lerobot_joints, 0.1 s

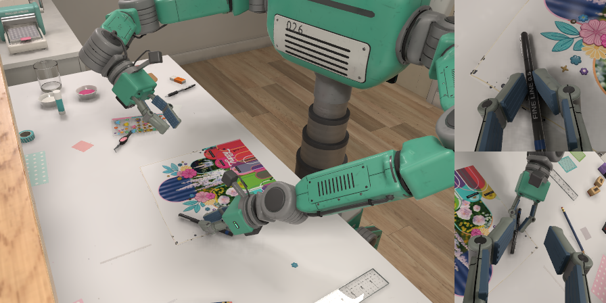R joints 82 31 101 83 130 62 -80, 545 -29 219, -19 82 -54, 89 38 26, 34. L joints 94 35 51 101 35 -1 50, 543 88 18, 32 -74 -59, -92 -39 0, 9. Torso joints 240. Base. Camera 937 612 682, -53 -61 -58, -76 65 0
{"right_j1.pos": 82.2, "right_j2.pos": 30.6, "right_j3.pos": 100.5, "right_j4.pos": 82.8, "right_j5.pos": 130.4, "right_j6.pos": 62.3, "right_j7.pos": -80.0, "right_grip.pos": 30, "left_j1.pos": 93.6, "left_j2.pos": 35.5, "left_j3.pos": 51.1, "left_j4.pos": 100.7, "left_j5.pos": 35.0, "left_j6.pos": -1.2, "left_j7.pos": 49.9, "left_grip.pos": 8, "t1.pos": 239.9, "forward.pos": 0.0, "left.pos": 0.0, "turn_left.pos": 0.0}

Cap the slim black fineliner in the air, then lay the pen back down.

{"right_j1.pos": 82.1, "right_j2.pos": 30.6, "right_j3.pos": 100.5, "right_j4.pos": 82.7, "right_j5.pos": 130.4, "right_j6.pos": 62.3, "right_j7.pos": -80.0, "right_grip.pos": 30, "left_j1.pos": 93.9, "left_j2.pos": 35.2, "left_j3.pos": 50.4, "left_j4.pos": 100.4, "left_j5.pos": 35.0, "left_j6.pos": -2.1, "left_j7.pos": 49.9, "left_grip.pos": 33, "t1.pos": 239.9, "forward.pos": 0.1, "left.pos": -0.1, "turn_left.pos": 0.0}
